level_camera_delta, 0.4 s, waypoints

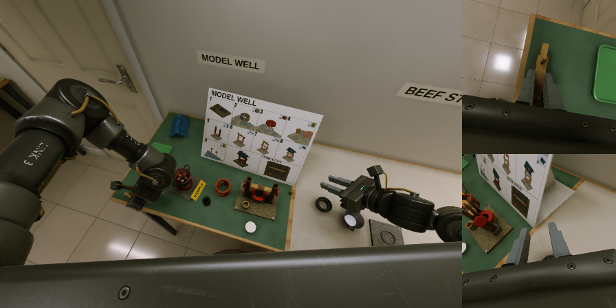R 327 568 268, -47 60 65, 81 0 58, 31. L -361 688 262, -55 82 17, 29 0 96, 15. Base. Camera 708, 0 83 56, 100 0 0

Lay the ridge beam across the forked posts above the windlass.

R500500500 L548414527500553500485 B500500500
